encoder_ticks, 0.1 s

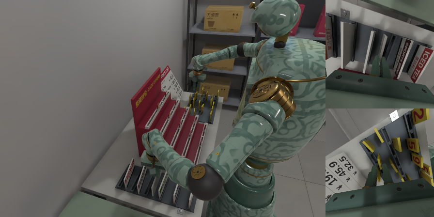R joints 56 63 -68 92 100 -92 -25, 448 -402 96, 0 0 -100, -99 17 0, 16. L joints 50 62 -68 103 94 -92 -16, 412 349 74, 0 0 -100, 99 13 0, 5. Torso joints 378. Base. Camera 138 834 824, 35 -74 -58, -91 -40 -3
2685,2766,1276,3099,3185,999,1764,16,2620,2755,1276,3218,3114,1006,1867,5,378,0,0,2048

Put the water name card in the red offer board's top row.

2685,2766,1276,3098,3185,1000,1763,16,2654,2772,1282,3252,3162,957,1876,0,378,0,0,2048
